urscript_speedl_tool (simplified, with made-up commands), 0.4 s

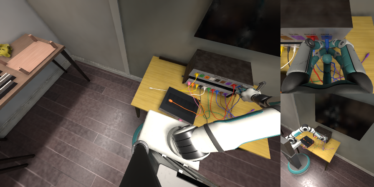R 815 685 337, 27 69 67, 33 58 -74, 18, tips 0 -22 146, 21 -7 147, 6 7 143, 12 -17 93, -8 -4 144. Base. Camera 1638, 0 91 42, 100 0 0

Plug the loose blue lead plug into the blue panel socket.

speedl(in_tool([0.001, -0.002, 0.000, 0.00, 0.00, 0.00]), a=5)
rq_move(228)
set_thumb([0.000, 0.000, 0.000])
set_index([0.000, 0.000, 0.000])
set_middle([-0.010, -0.013, -0.014])
set_ring([0.000, 0.000, 0.000])
set_little([0.012, 0.008, -0.013])
set_base([0.000, 0.000, 0.000])
